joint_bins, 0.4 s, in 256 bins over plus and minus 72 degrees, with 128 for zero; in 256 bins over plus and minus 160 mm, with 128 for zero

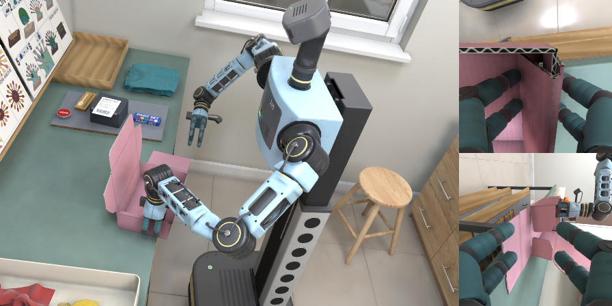R joints -38 73 -13 93 162 -65 -138, 275 -277 870, 19 95 -25, 5 24 97, 42, tips 19 -29 131, 19 29 131, -19 30 131, -19 -29 131. L joints 44 35 -69 97 53 -87 -49, 430 127 828, 0 0 -100, 27 96 0, 27, tips 19 21 130, 19 -22 131, -19 -22 130, -19 22 131. Torso joints 760. Base. Camera 505 1050 1960, -21 -74 -64, -98 12 18

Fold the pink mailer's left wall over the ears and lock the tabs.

162 121 125 144 91 132 176 34 128 133 127 128 122 127 128 121 127 128 134 127 126 132 132 128 134 134 123 0 128 117 123 128 144 120 128 143 121 128 112 121 128 128 128 128
